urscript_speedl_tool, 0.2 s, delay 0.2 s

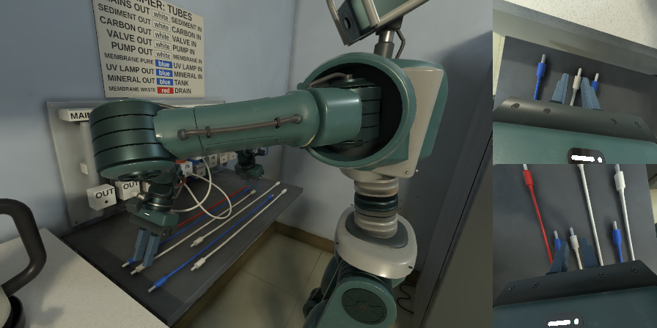R 46 391 915, 23 91 35, 83 0 -55, 24. L -230 391 456, -20 91 -37, -87 1 50, 24. Base. Camera 427, 1 30 95, 100 -4 0

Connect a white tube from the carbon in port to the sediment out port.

speedl(in_tool([-0.003, -0.004, 0.007, 0.03, 0.01, -0.01]), a=5) # right
rq_move(199) # right
speedl(in_tool([-0.015, 0.013, 0.003, -0.03, -0.01, 0.01]), a=5) # left
rq_move(198) # left
set_base([0.000, 0.000, 0.00])
